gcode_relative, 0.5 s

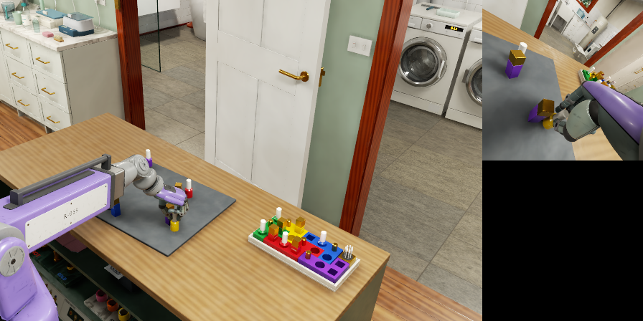R 599 221 66, 0 -1 -100, 94 -34 0, 9, tips 16 36 122, 24 61 122, 6 59 123, -9 31 78, -18 32 70. Base. Camera 9 -794 982, 55 66 -52, 78 -62 5

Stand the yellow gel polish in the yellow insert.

G91 G1 X8.0 Y-8.0 Z39.3 A0.1 B-0.4 C-0.5 S0.0
M100 (thumb) -0.2 0.8 0.4
M100 (index) 0.4 -3.6 -0.5
M100 (middle) 0.2 -1.7 0.0
M100 (ring) 0.2 -0.9 -4.0
M100 (little) 1.5 -2.2 -6.7
